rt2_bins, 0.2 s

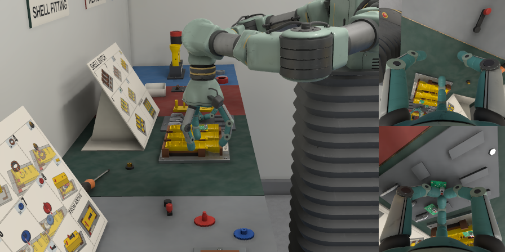R 495 -236 16, 0 0 -100, -53 85 0, 5, tips 0 -12 132, 9 8 132, -7 4 130. L 480 286 127, 0 0 -100, 62 78 0, 70, tips 0 44 147, 38 -21 147, -37 -21 147. Base. Camera 457 1388 519, 5 -95 -31, -100 -4 -3

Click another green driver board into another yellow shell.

0 128 128 133 128 128 128 255 128 128 128 129 127 128 129 128 128 128 128 128 128 128 128 129 128 128 128 128 128 128 128 128 128 128 128 128
